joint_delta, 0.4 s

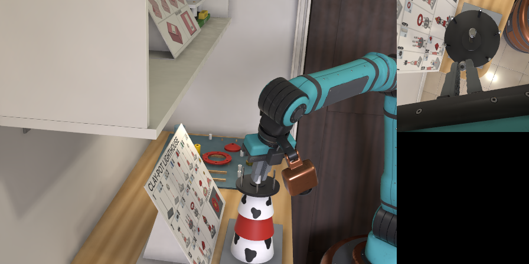R joints -76 13 78 -19 96 -69, 297 668 1031, 28 -20 -94, -58 -81 0, 12. Camera -151 1630 1557, 51 -78 -37, -83 -56 3

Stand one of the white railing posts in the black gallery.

R501499514501487503488
